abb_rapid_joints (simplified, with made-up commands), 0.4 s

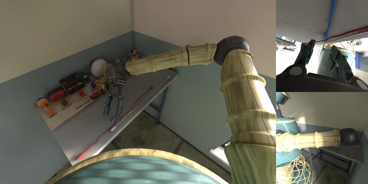R joints 100 18 71 107 -28 -72 80, 445 144 60, -80 18 -57, -22 -98 1, 51. Torso joints 570. Base. Camera 130 2 567, 68 2 -74, 3 -100 0
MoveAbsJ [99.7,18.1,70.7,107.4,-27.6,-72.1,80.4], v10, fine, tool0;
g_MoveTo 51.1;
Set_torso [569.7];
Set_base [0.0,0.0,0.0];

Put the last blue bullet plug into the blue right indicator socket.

MoveAbsJ [98.6,17.3,69.3,106.7,-28.4,-71.1,79.2], v60, fine, tool0;
g_MoveTo 22.3;
